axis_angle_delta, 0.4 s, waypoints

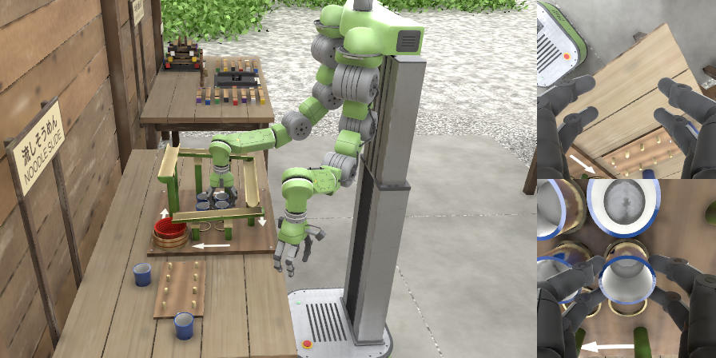R 487 -81 76, 0 0 -100, -100 1 0, 41, tips 18 -28 146, 18 29 146, -18 30 146, -18 -28 146. L 289 497 226, 0 0 -100, 60 80 0, 62, tips 18 39 146, 18 -39 146, -18 -39 146, -18 39 146. Base. Camera 476 1605 1086, -9 -88 -47, -100 9 3

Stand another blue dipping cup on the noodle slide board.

right position: 0.0 0.0 -0.5; rotation: 0.46 0.80 -0.39 0.3; gripper: 2.6; thumb: 0.0 0.7 -0.2; index: 0.0 -1.0 -0.2; middle: 0.0 -1.1 -0.2; ring: 0.0 1.0 -0.2
left position: 0.0 0.0 0.0; rotation: 0.33 -0.37 -0.87 0.3; gripper: 6.2; thumb: 0.0 -0.1 0.0; index: 0.0 0.0 0.0; middle: 0.0 0.0 0.0; ring: 0.0 0.0 0.0
base: 0.0 0.1 0.0
